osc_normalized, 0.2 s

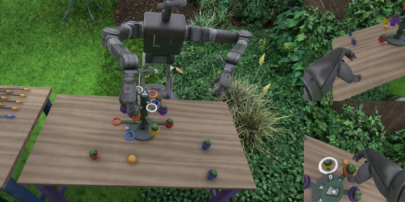R 743 -165 285, 3 18 -98, 99 -15 0, 59, tips 15 9 124, 24 84 125, 7 84 125, -10 41 65, -22 39 59. L 482 303 182, 0 -42 -91, -100 -1 0, 61, tips 15 -9 125, 24 -84 126, 6 -84 126, -10 -40 66, -21 -39 60. Base. Camera 1329 -135 998, -67 5 -74, 0 100 7

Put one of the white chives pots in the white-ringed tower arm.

[-0.141, -0.041, 0.140, -0.002, 0.002, 0.074, -0.24, 0.000, 0.000, 0.000, 0.000, 0.000, 0.000, 0.000, 0.000, 0.000, 0.000, 0.000, 0.007, 0.000, 0.000, 0.000, 0.000, 0.004, -0.001, 0.000, 0.000, 0.000, -0.26, 0.000, 0.000, 0.000, 0.000, 0.000, 0.000, 0.000, 0.000, 0.000, 0.000, 0.000, 0.000, 0.000, 0.000, 0.000, 0.000, 0.000, 0.000]
